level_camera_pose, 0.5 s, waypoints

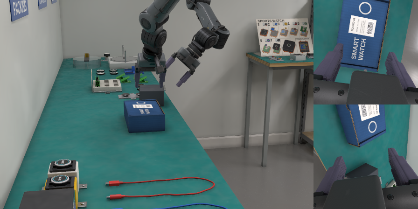R 56 359 1685, -67 73 -10, -72 -68 -11, 80. L -31 347 1523, -10 88 46, 99 3 15, 80. Base. Camera 521, 0 27 96, 100 1 0
R514590671433573490428432489080 L492587631490588546599503515080 B500500500

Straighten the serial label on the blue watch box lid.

done
